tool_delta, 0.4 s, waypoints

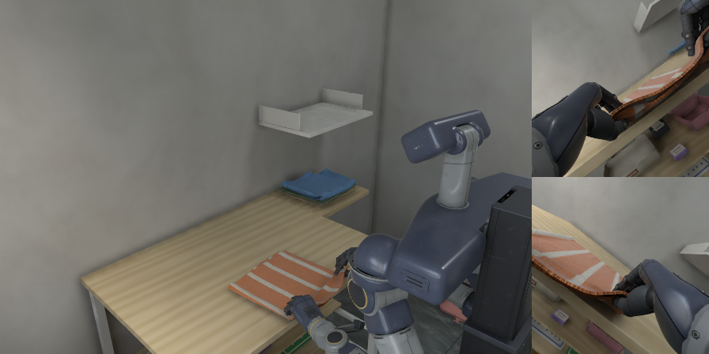R 221 891 1248, -54 78 31, -67 -62 41, 0, tips 15 37 125, 22 52 126, 2 50 125, -13 47 121, -27 49 109. L 76 911 1081, -29 69 66, 31 72 -62, 2, tips 16 -40 123, 22 -57 125, 4 -56 126, -13 -51 122, -27 -53 109. Base. Camera 1735, -1 39 92, 100 3 0

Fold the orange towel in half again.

R495530496511502502500t506542476i496474487m503489494r500500500l500500500 L497490500509510507498t501485494i499512496m500506498r500500500l500500500 B500500500
